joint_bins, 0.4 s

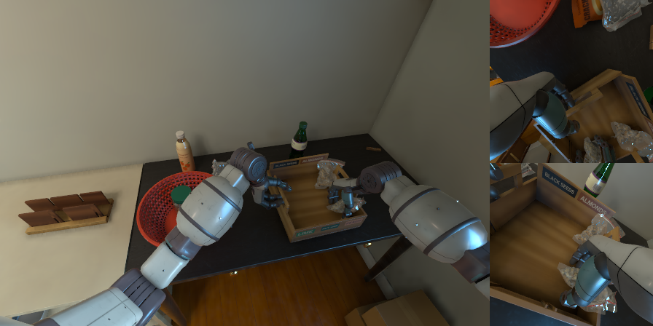R joints 51 40 -51 85 50 -64 13, 718 -238 790, -22 -5 -97, 91 35 -22, 72, tips 21 12 153, 30 104 154, 6 104 154. L joints 34 13 -26 100 36 -92 149, 676 -12 869, 38 -79 -48, 20 -43 88, 35, tips 21 -30 153, 30 -86 155, 6 -86 154. Torso joints 545. Base. Head 12 44. Camera 139 17 1528, 70 15 -69, 21 -98 0

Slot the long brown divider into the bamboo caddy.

128 128 128 128 128 128 128 126 128 134 128 128 121 128 128 122 128 128 128 128 128 128 128 128 51 128 123 128 128 133 128 128 133 128 128 128 128 128 128 128
